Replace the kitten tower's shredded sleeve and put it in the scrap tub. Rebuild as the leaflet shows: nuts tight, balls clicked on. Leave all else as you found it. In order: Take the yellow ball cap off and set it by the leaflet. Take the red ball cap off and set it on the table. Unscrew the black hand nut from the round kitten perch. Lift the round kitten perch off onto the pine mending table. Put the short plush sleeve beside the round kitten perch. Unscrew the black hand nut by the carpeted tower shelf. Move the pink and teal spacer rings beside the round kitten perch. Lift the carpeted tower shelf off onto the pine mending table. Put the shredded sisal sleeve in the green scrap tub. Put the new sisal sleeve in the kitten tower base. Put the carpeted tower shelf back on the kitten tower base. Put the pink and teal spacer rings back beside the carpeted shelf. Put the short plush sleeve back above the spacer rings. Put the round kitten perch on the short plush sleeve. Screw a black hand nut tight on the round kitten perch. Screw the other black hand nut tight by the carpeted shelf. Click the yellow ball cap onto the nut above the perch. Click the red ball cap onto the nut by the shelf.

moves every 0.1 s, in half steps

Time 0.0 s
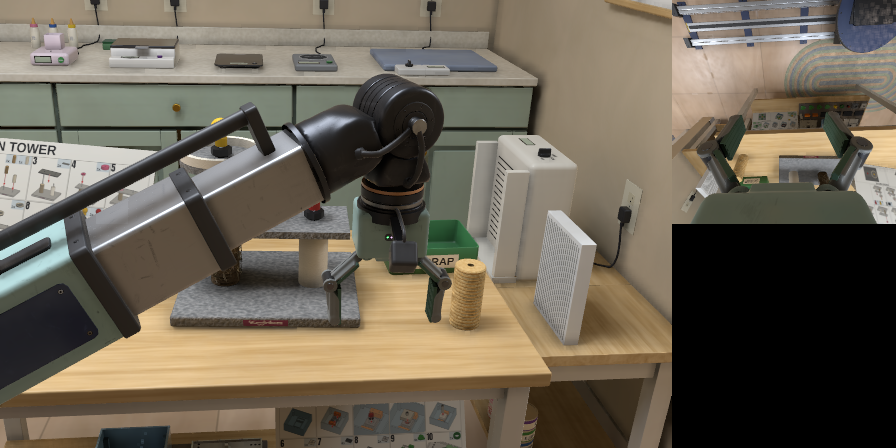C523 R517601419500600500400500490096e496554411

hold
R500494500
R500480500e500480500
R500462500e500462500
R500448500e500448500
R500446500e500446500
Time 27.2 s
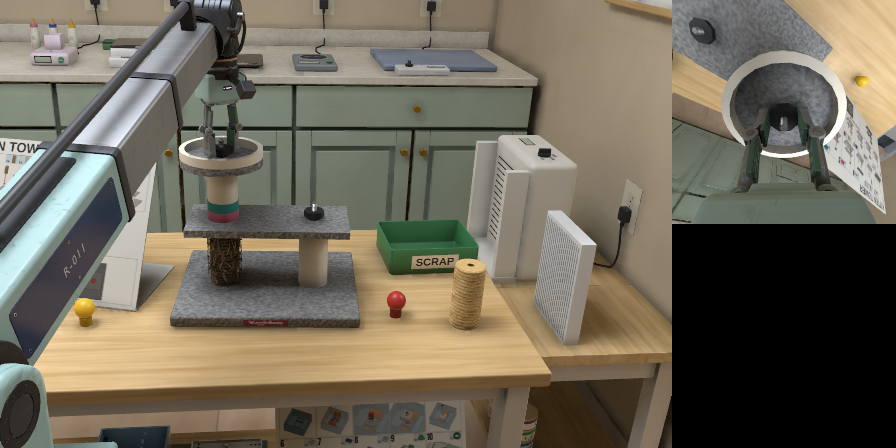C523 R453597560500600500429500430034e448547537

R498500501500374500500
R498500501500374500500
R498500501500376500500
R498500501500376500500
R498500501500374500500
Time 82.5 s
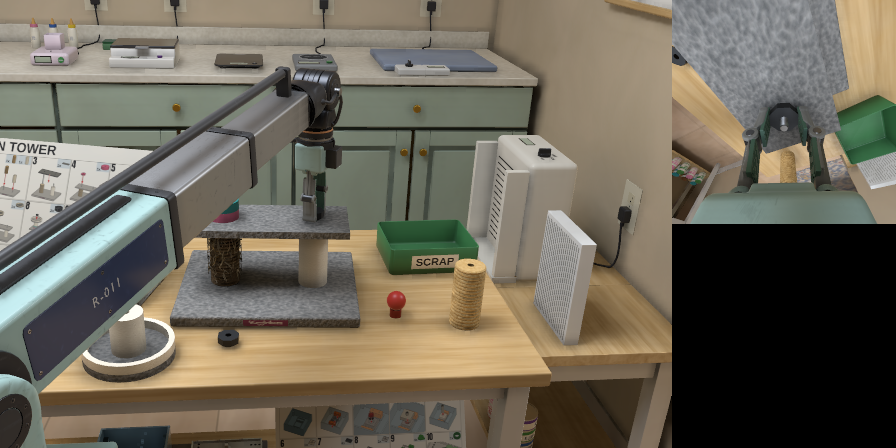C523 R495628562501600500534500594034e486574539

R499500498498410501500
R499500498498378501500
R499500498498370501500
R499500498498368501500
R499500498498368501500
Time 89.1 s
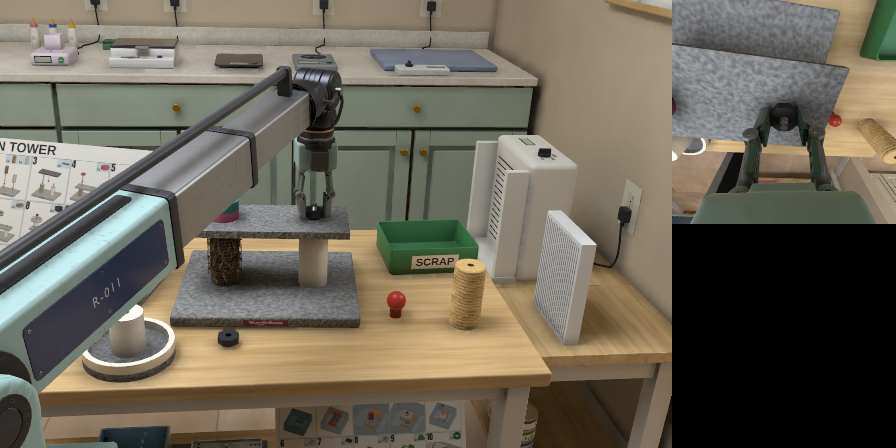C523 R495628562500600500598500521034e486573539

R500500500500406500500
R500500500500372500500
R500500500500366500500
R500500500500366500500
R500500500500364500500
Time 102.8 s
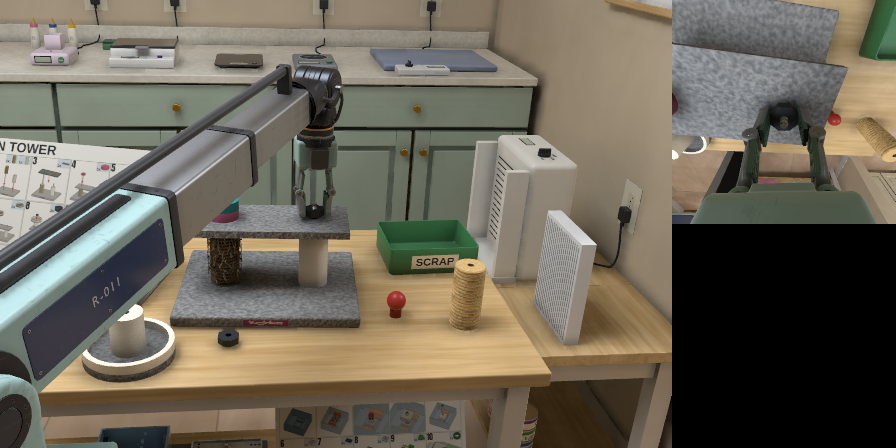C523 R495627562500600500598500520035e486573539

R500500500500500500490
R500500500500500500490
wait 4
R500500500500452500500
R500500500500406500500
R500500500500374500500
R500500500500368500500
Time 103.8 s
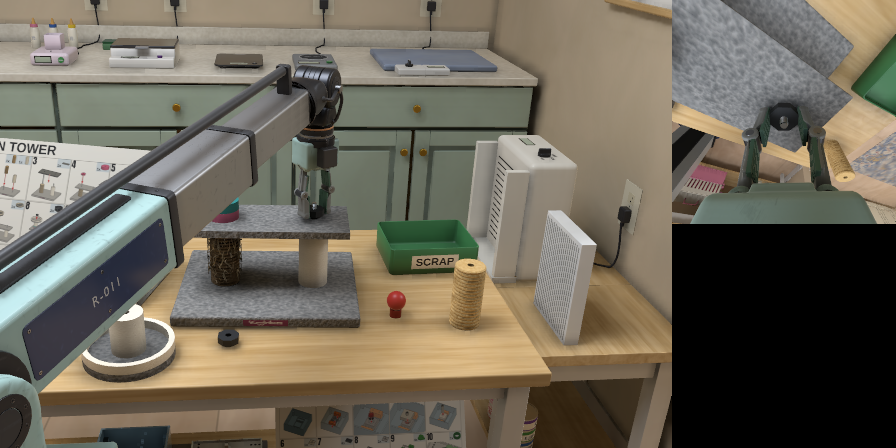C523 R495627562500600500574500568035e486573539

R500500500500364500500
R500500500500364500500
R500500500501364502500
R500500500501364502500
R500500500500364500500
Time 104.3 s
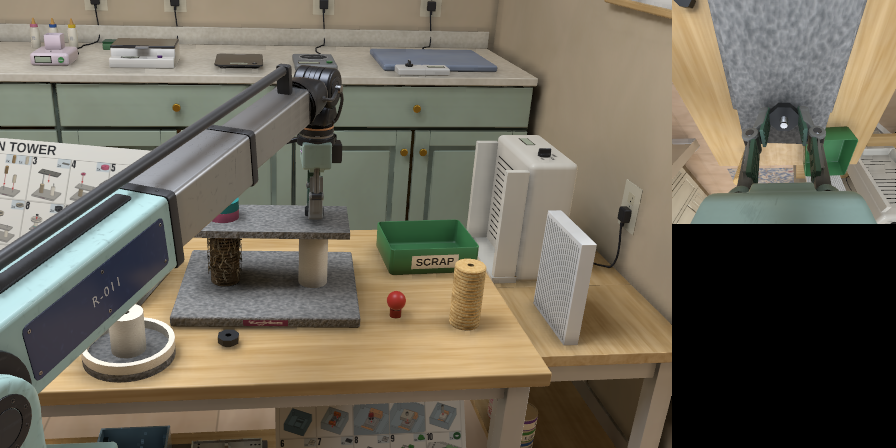C523 R495627562500600500478500598035e486573539

R500500500500364500500
R500500500500364500500
R500500500500364500500
R500500500500366500500
R500500500500366500500
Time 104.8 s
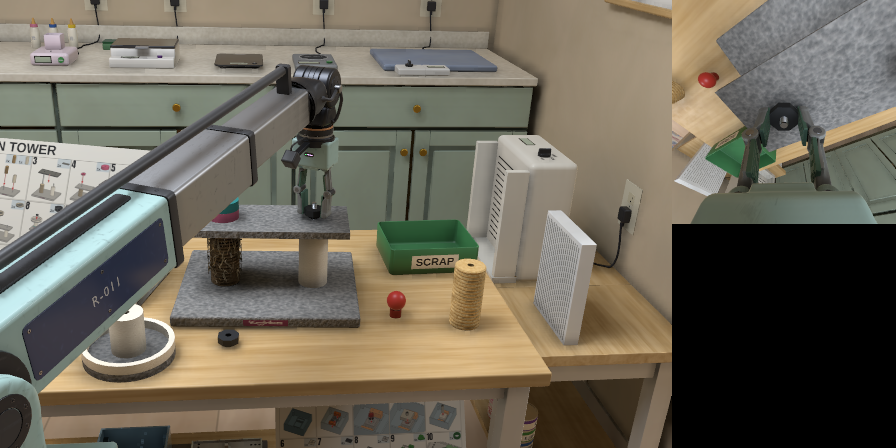C523 R495627562500600500405500530035e486573539

R500500500500364500500
R500500500500364500500
R500500500500364500500
R500500500500364500500
R500500500500364500500
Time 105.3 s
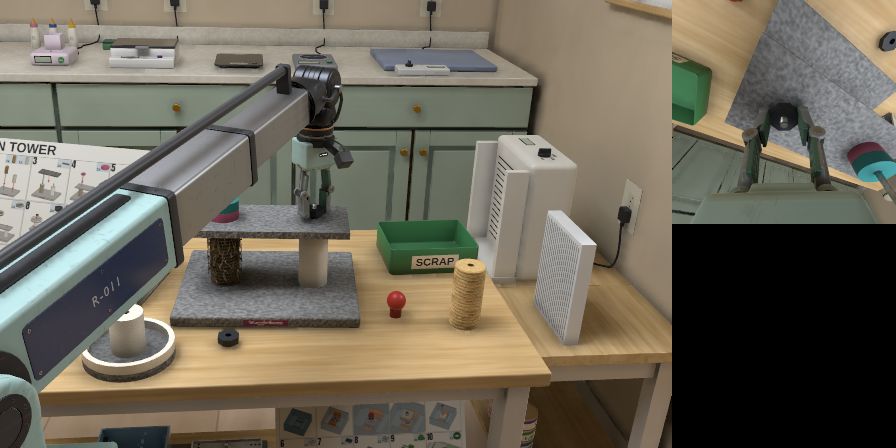C523 R495626562500600500426500433035e486572539

R500500500500364500500
R500500500500364500500
R500500500500364500500
R500500500500366500500
R500500500500366500500
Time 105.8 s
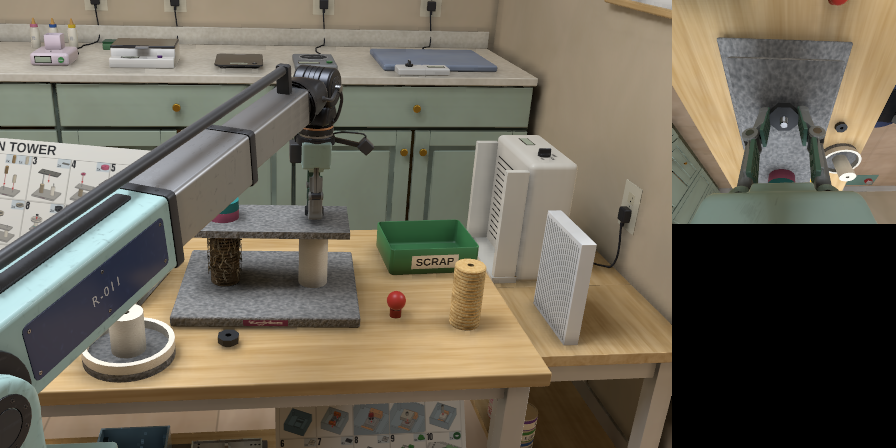C523 R495626562500600500521500402035e486572539

R500500500500364500500
R500500500500370500500
R500500500500402500500
R500500500500442500510
R500500500500474500500
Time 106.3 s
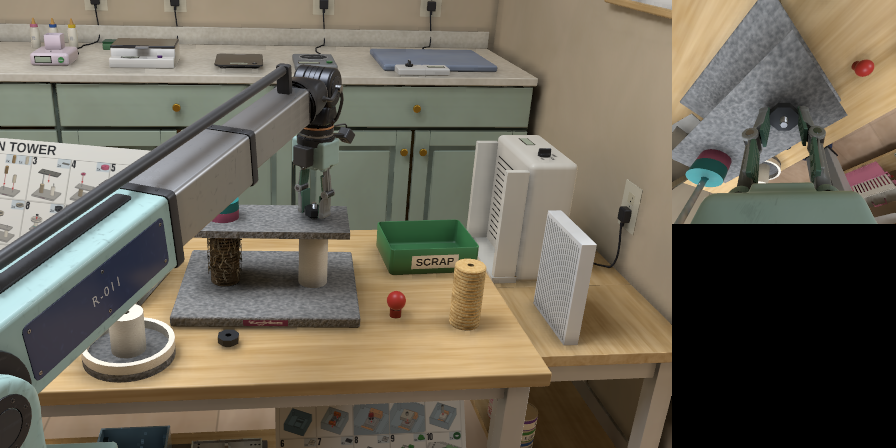C523 R495626562500600500582500443036e486572539

hold
hold
hold
hold
R500500500500544500500
R500500500500588500500
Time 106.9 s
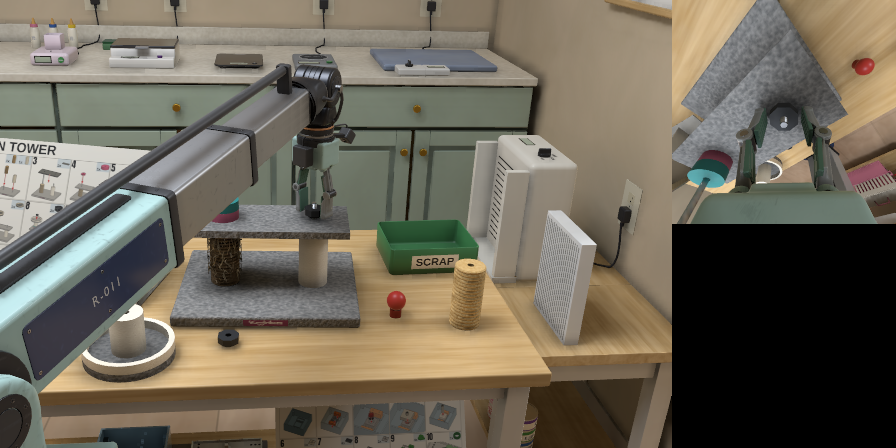C523 R495626562500600500575500434045e486572539

R500500500500620500500
R500500500500628500500
R500500500500630500500
R500500500500630500500
R500500500500628500500
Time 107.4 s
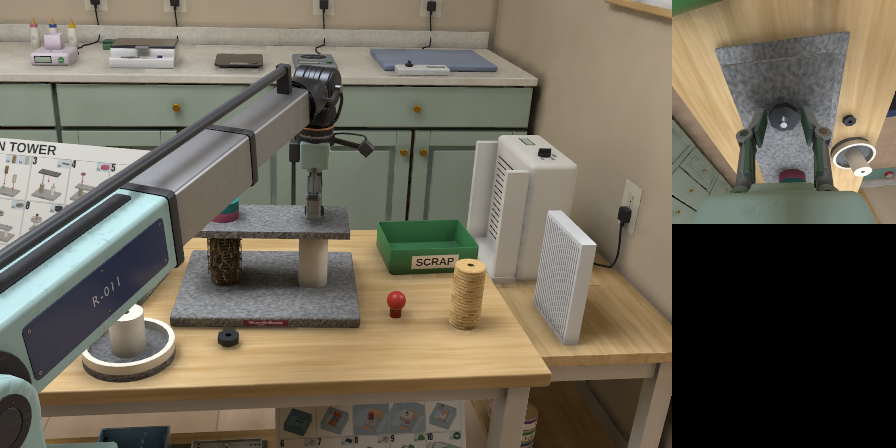C523 R495626562500600500487500401045e486572539

R500500500498628501500
R500500500498628501500
R500502500500628500500
R500502500500628500500
R500500500500628500500
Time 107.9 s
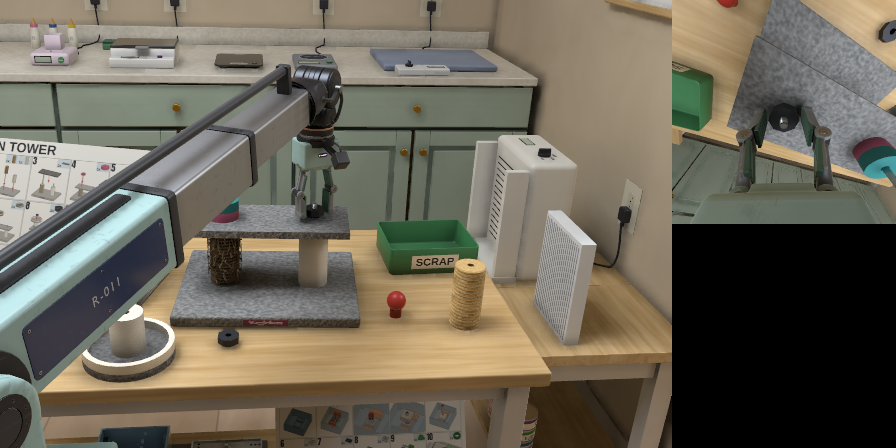C523 R495627562500600500410500456045e486573539

R500500500500628500500
R500500500500630500500
R500500500500630500500
R500500500500628500500
R500500500500628500500
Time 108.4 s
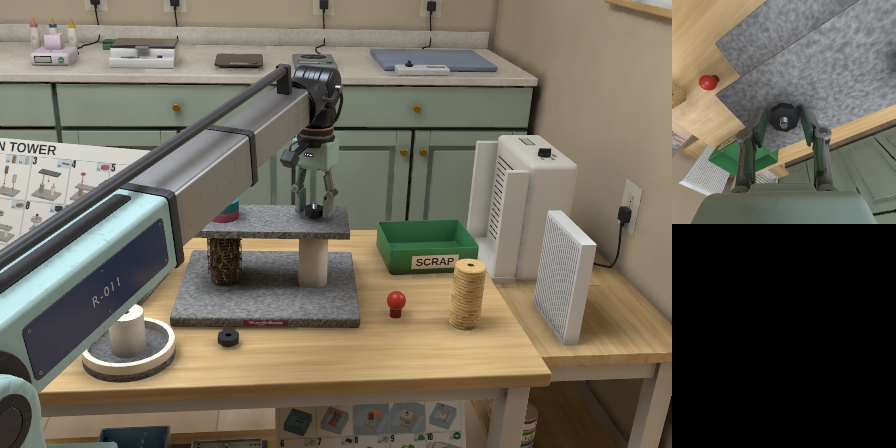C523 R495627562500600500414500551045e486573539

R500500500500628500500
R500500500500628500500
R500500500500628500500
R500500500500628500500
R500500500500630500500
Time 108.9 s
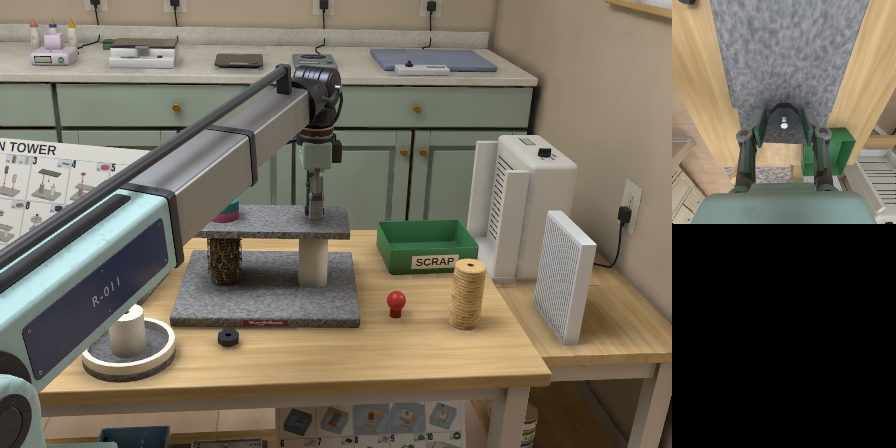C523 R495627562500600500496500600045e486573539

R500500500500630500500
R500500500500628500500
R500500500500628500500
R500500500500628500500
R500500500500628500500
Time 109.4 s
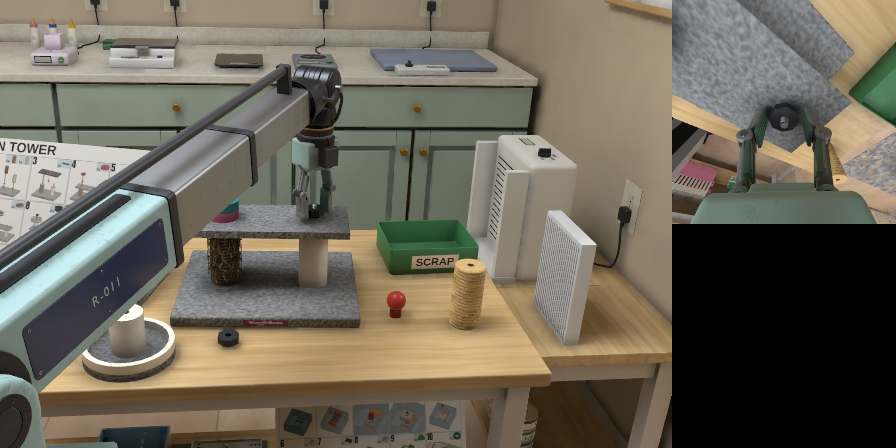C523 R495627562500600500581500558045e486573539

R500500500500622500500
R500500500500584500500
R500500500500542500500
hold
R500500500500502500460
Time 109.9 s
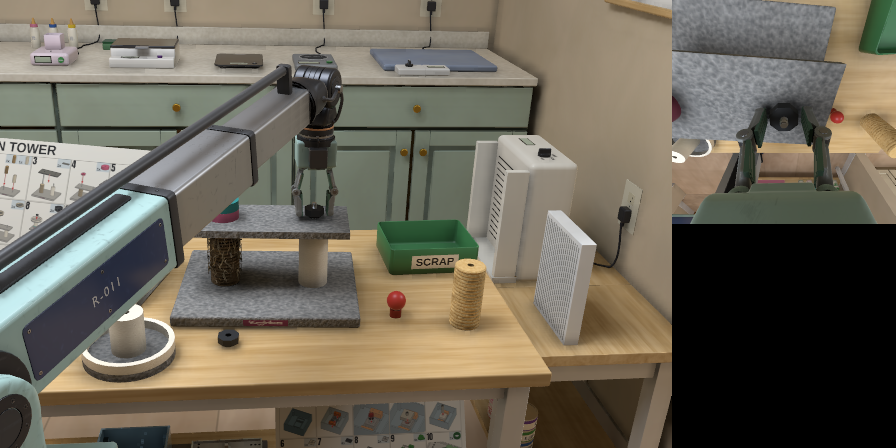C523 R495627562500600500599500514045e486573539

R500500500500500500460
R500500500500500500460
R500500500500500500460
R500500500500500500490
R500500500500500500490
R500500500500500500490
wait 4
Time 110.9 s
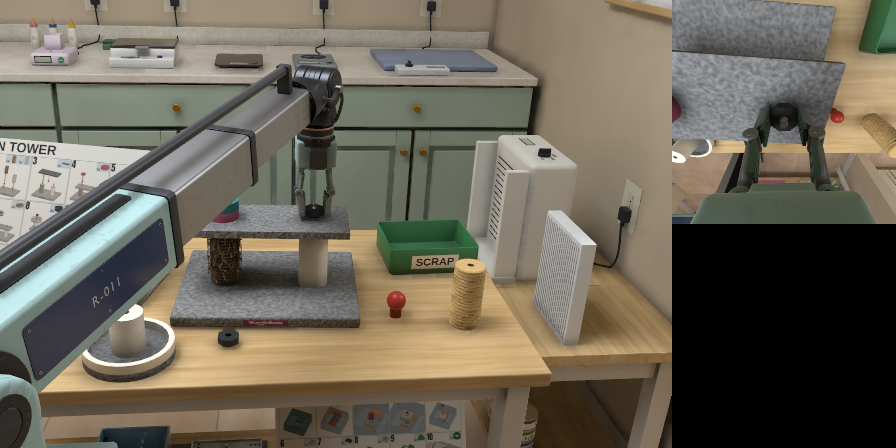C523 R495627562500600500599500514034e486573539

R500500500500456500500
R500500500500410500500
R500500500500378500500
R500500500500372500500
R500500500500370500500
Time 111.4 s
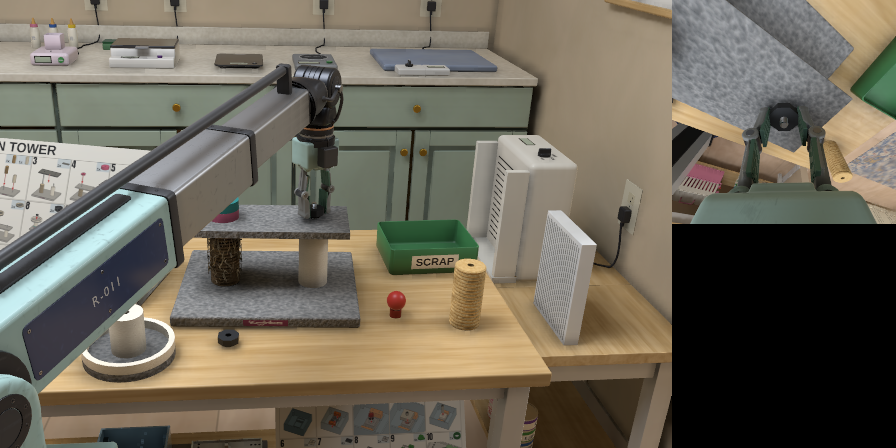C523 R495627562500600500572500569034e486572539

R500500500500370500500
R500500500500370500500
R500500500500370500500
R500500500501370502500
R500500500501370502500
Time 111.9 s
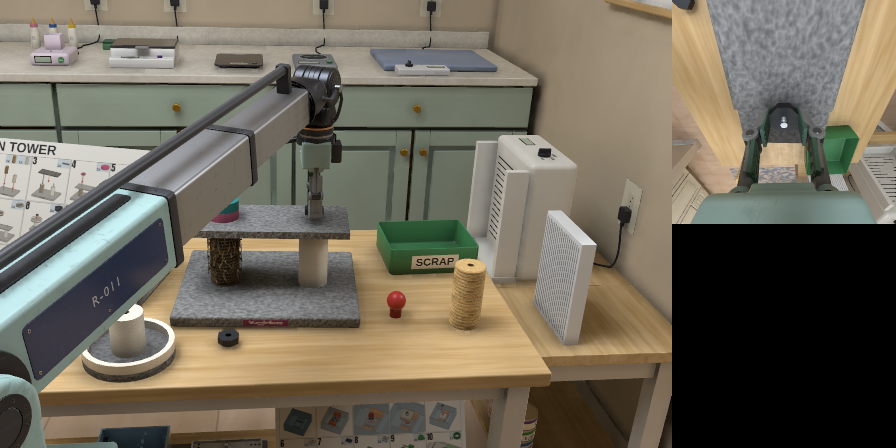C523 R495626562500600500480500598034e486572539

R500500500500370500500
R500500500500368500500
R500500500500368500500
R500500500500370500500
R500500500500370500500
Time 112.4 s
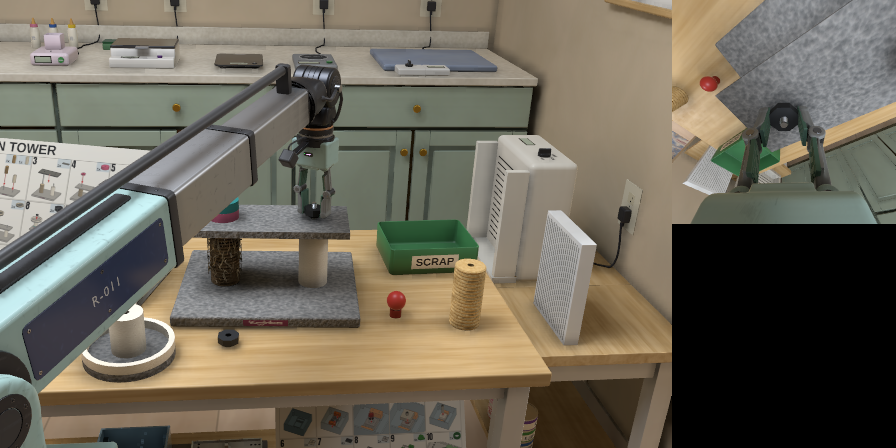C523 R495626562500600500407500536034e486572539

R500500500500370500500
R500500500498370501500
R500500500498370501500
R500500500500370500500
R500500500500370500500
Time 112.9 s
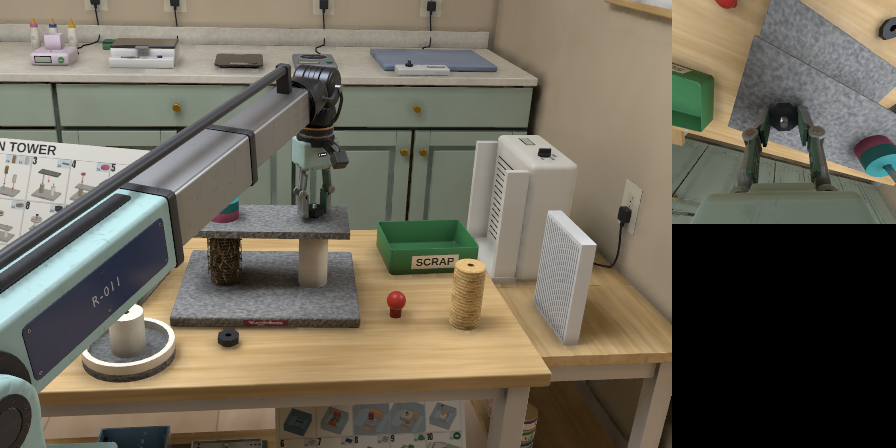C523 R495626562500600500420500441034e486572539

R500500500500370500500
R500500500500370500500
R500500500500368500500
R500498500500376500500
R500496500500414500500
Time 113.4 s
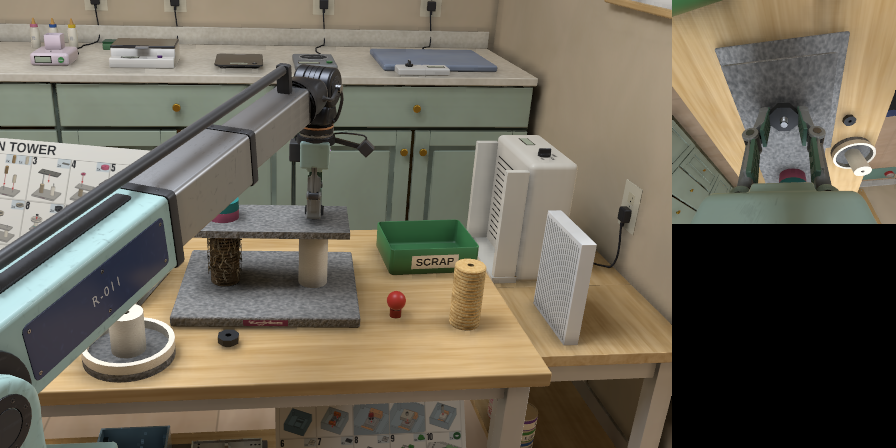C523 R495626562500600500506500400034e486572539

R500494500500458500500
R500494500
hold
hold
hold
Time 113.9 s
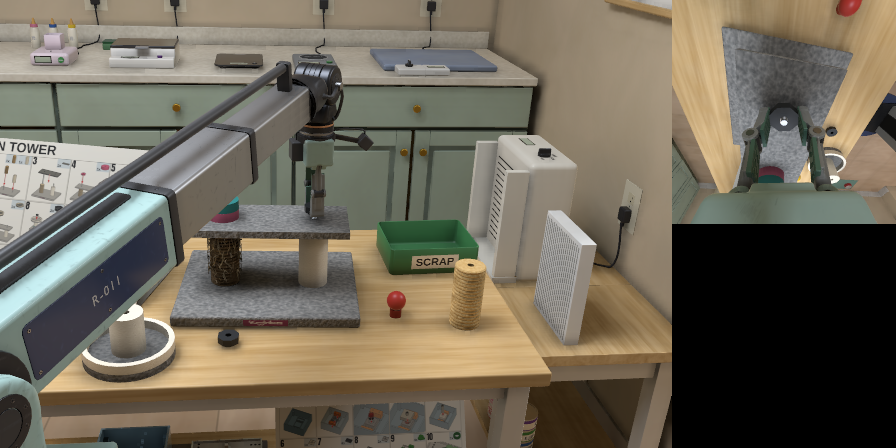C523 R495625562500600500525500403034e486571539

R500478500
R500452500
R504424499
R512412499500502500500
R537432498500516500500
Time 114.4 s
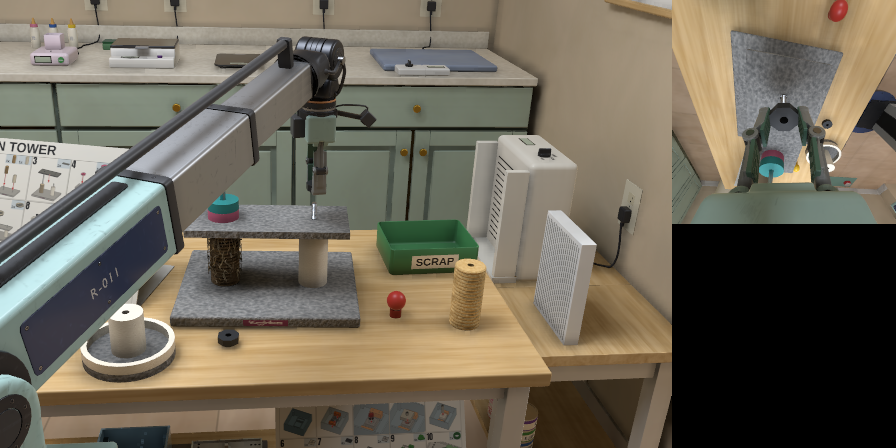C523 R496612562500600500524500403034e487562539

R562466499500536500500
R589512498500566500500
R601544499500588500500
R599568497500604500500
R591580497500610500500
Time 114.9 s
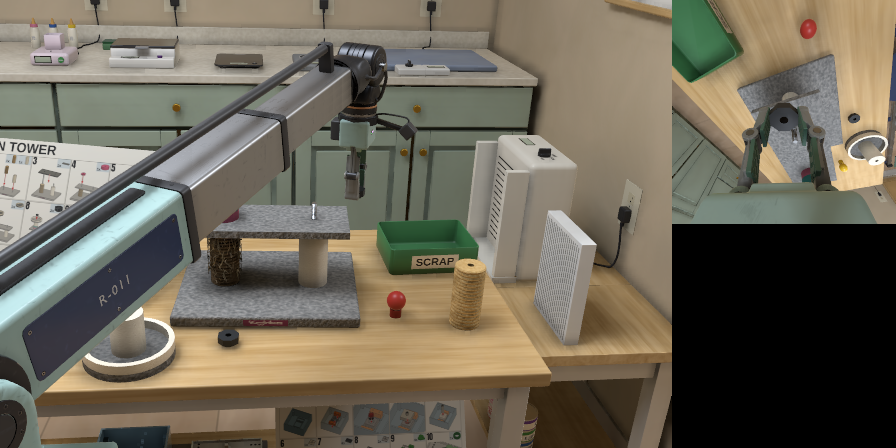C523 R516618562499600500466500406034e503563539

R574592498499614498500
R560602498499616498500
R543612498499614498500
R533618499500610500500
R520620498500600500500
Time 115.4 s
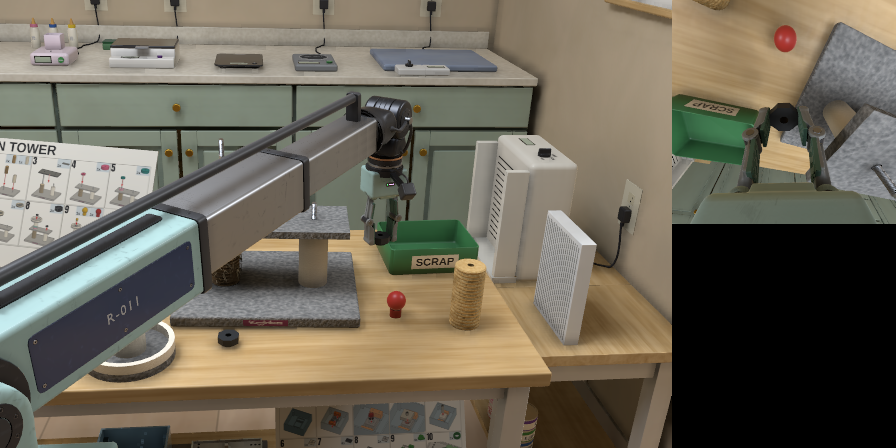C523 R527642561500600500406500465034e514584540

R515618500500586500500
R508608500500556500500
R504598501
R502580499
R499560498
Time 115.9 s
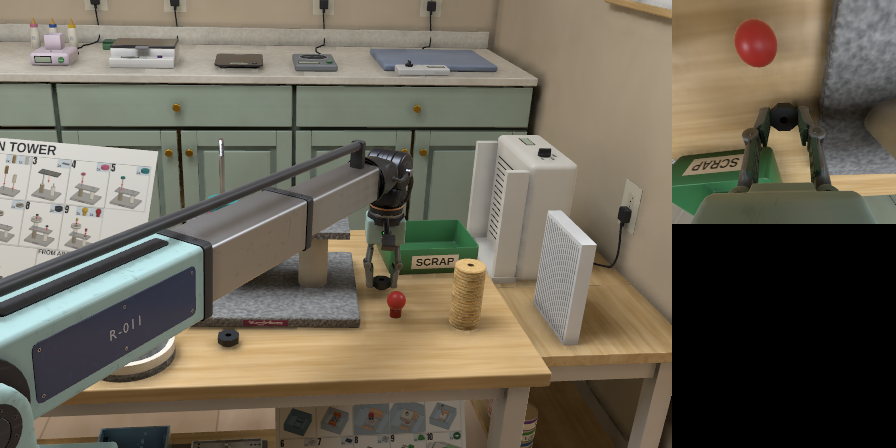C523 R529664561500600500400500497034e516605540

R500534500
hold
R500504500
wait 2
R500502500500500500518
hold
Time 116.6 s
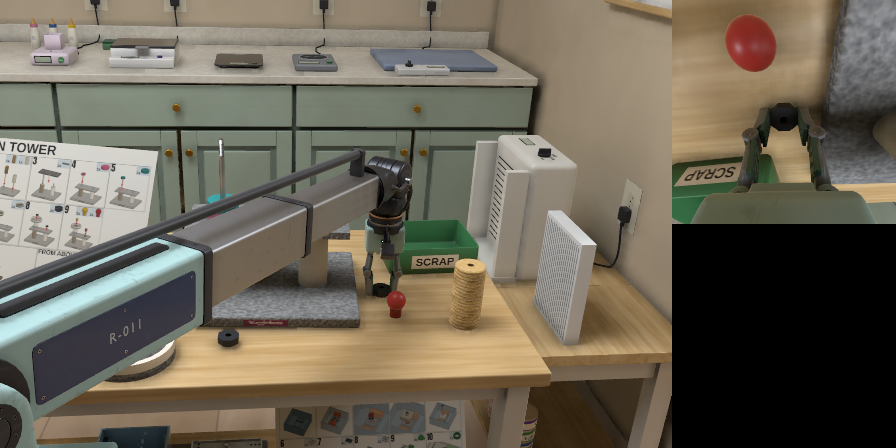C523 R529667561500600500400500497034e516609540

hold
hold
R500498500
hold
R500486500
R500464500
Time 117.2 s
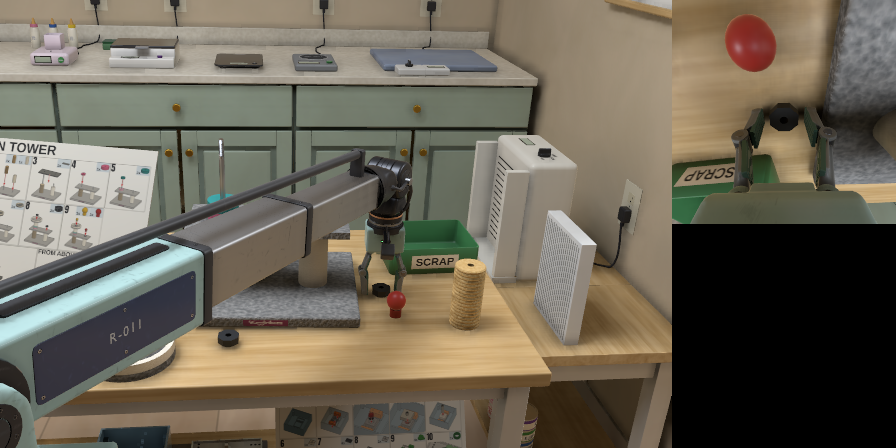C523 R529667561500600500400500497052e516608540

R499436498500500500526
R501414496
R502396493502500499500
R503382489506500500500
R500376484513500501500
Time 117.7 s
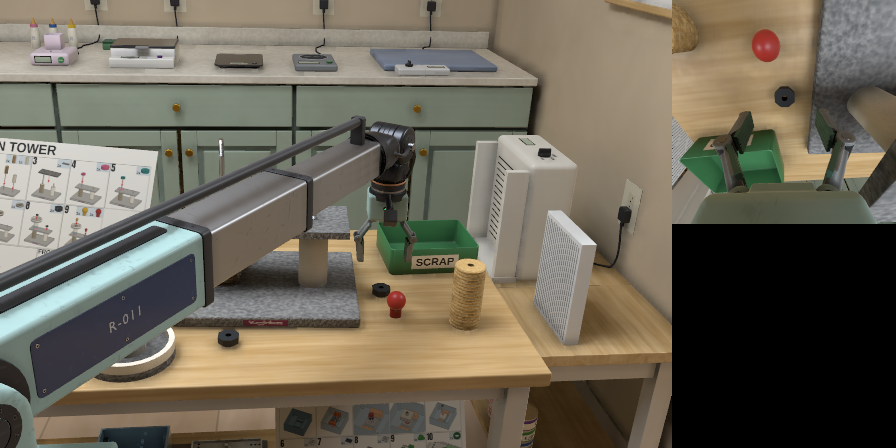C523 R529648560500600501400500497078e516591538

R496374478515500502500
R485374475517500501500
R470376475517500501500
R450384477519500501500
R428398479519500501500
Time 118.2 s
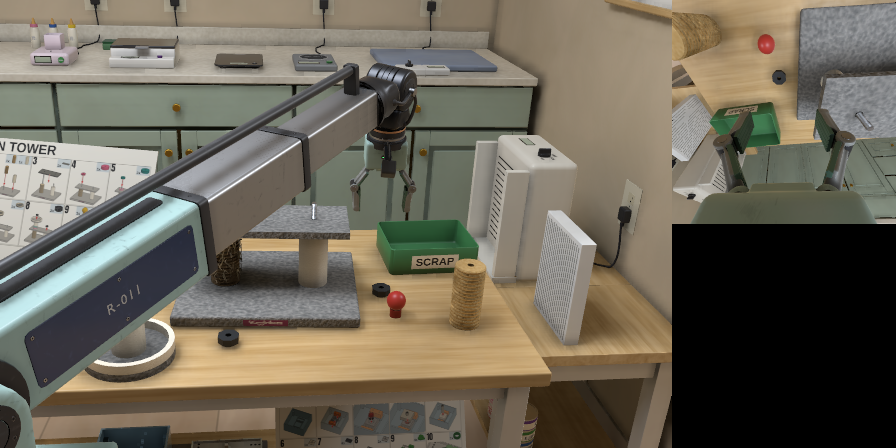C523 R524620555499599514400500497078e512567526

R406420483521500500500
R389444488521500500500
R377466491521500500500
R370486495519498501500
R368502497519498501500
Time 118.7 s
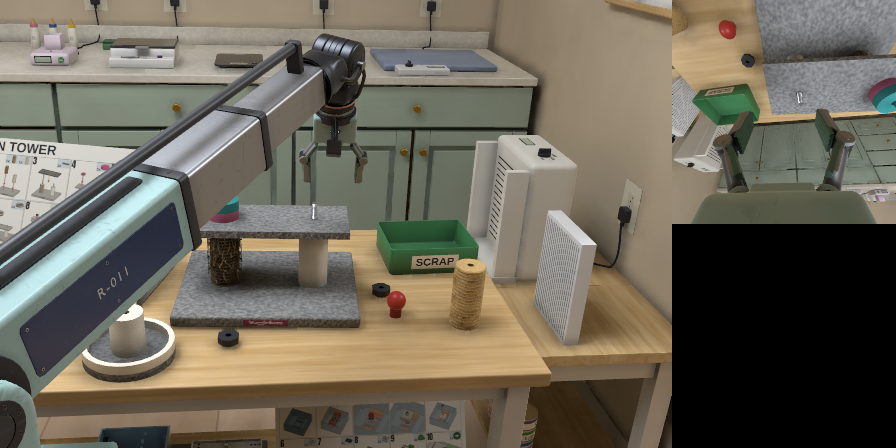C523 R500607552499596530400500497078e490558514

R369514499519500501500
R369520501519500503500
R369522501519500503500
R371520501519500501500
R373520500517500501500
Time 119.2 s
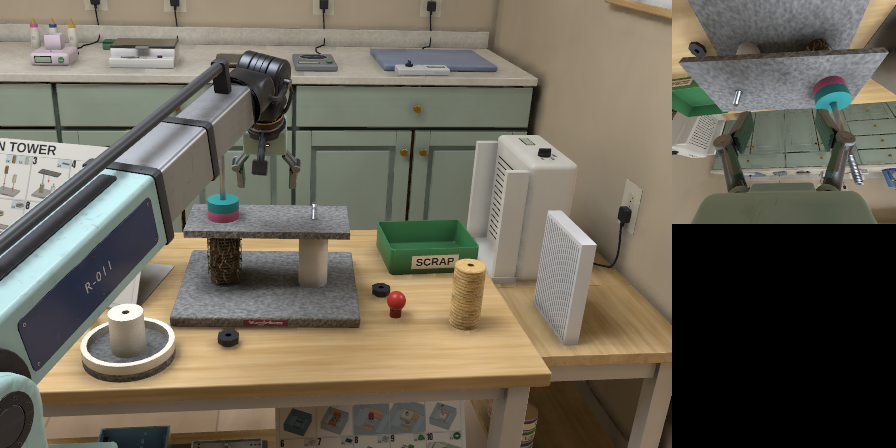C523 R471611552499590543400500497078e464565505

R388516500515500500500
R413514501511498501500
R444510501
hold
R492502500
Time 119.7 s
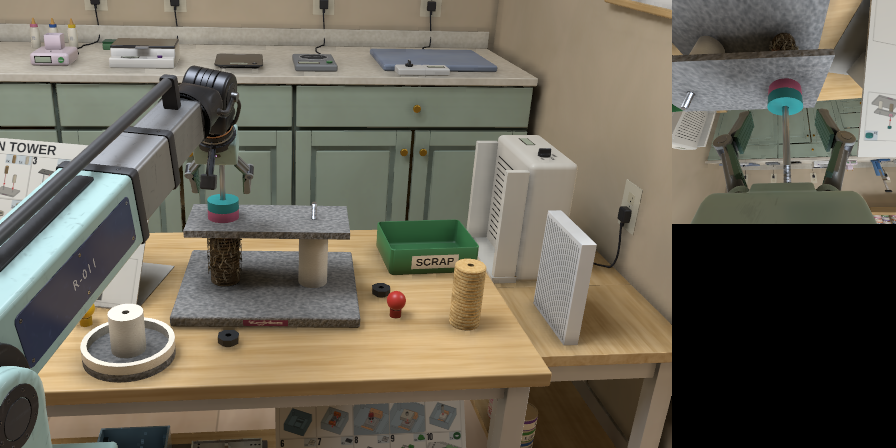C523 R453614552498587550400500496078e449569500

hold
hold
R499520511519500501500
R500540521538500502500
R498556532544500502500
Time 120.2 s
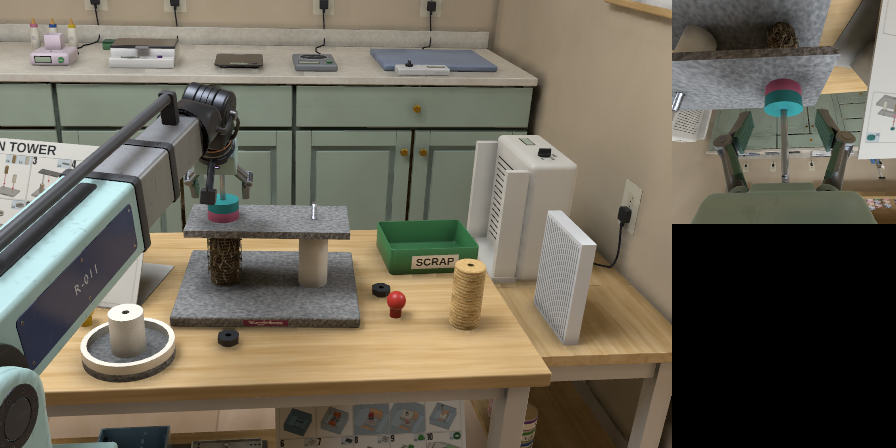C523 R453618555497580561400500496078e449574497

R500554535536502502500
R500548535523502500500
R498538532
R500524521
R499512511500500500460
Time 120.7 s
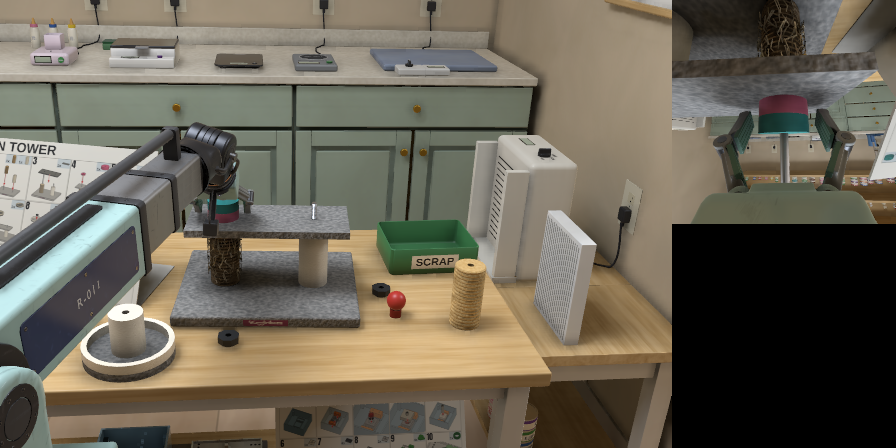C523 R452627562498571571400500497078e448588497

R501502502500498500460
R500500500500500500460
R500500500500500500460
R500500500500500500490
R500500500500500500490
R500500500500500500490
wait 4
R500476500
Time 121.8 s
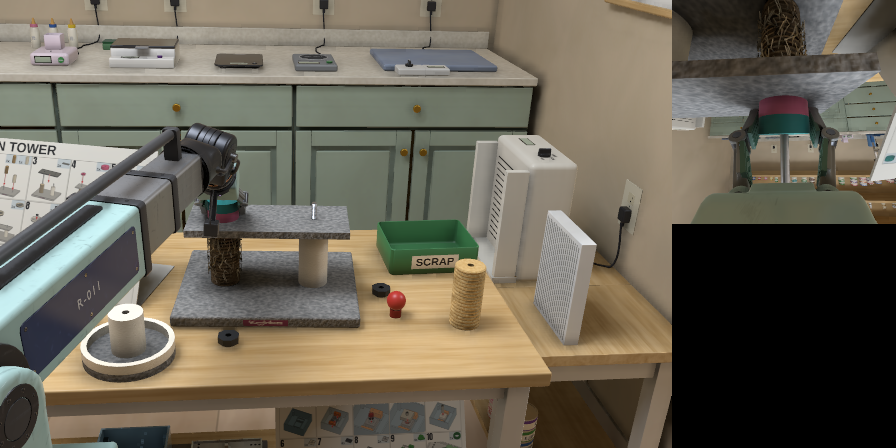C523 R452627562497571571400500496057e448588497

R500448500
R500412500
R500394500
R500382500
R500378500
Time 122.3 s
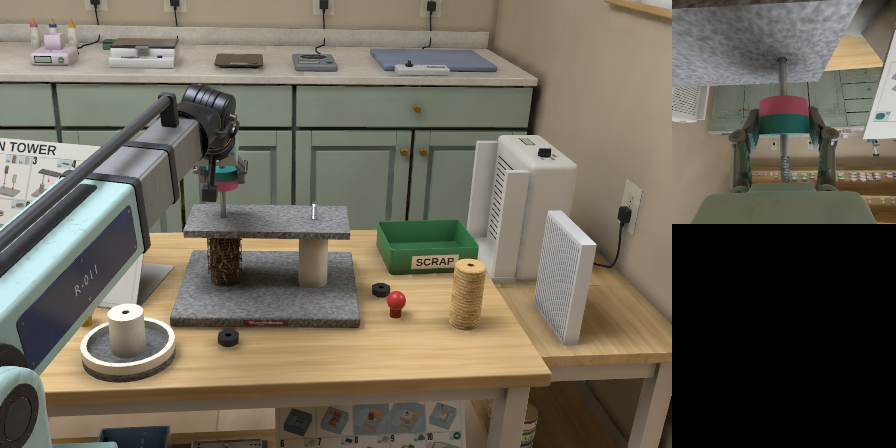C523 R452609562498571570400500496057e448573498

R500378500
R500378500
R499384498
R498394492
R492432473
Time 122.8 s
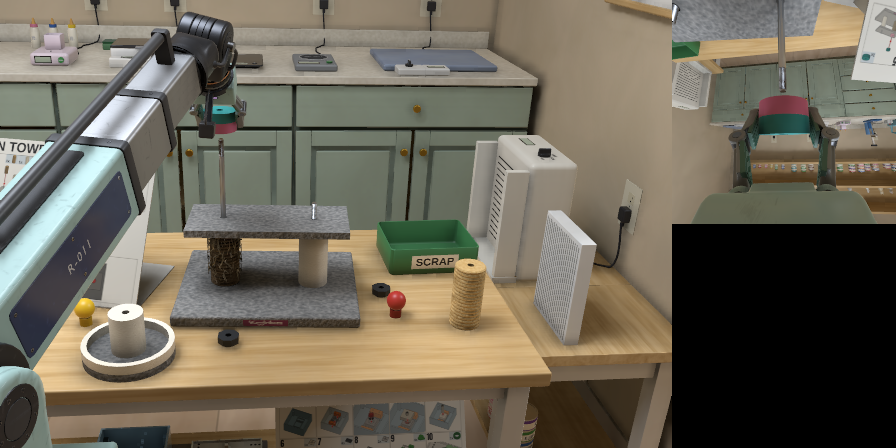C523 R452583561498571570400500496057e448550498

R484478449
R477530425
R474568414
R477594417
R480608427
